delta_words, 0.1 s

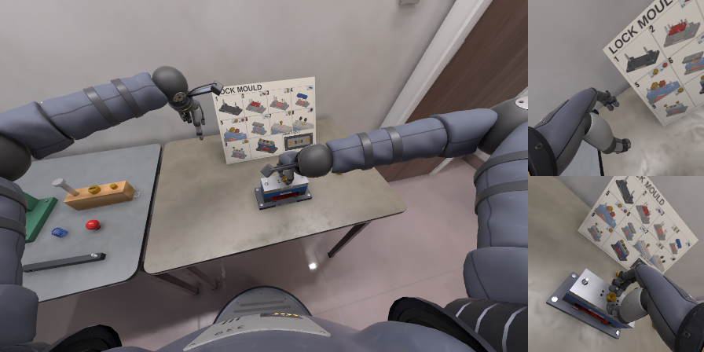R 73 461 371, 1 100 5, -24 -4 97, 18, tips 15 29 123, 25 64 125, 6 61 125, -10 43 56, -22 42 51. L -222 372 520, 0 100 0, 24 1 -97, 67, tips 15 -6 124, 24 -88 125, 7 -88 125, -10 -40 66, -22 -39 60. Camera 565, 0 77 63, 100 0 0

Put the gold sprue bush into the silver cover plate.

R right 1 up 13 tipaway 0 open 12t500495501i499505500m500509500r500497504l500499503 L right 0t500500500i500500500m500500500r500500500l500500500
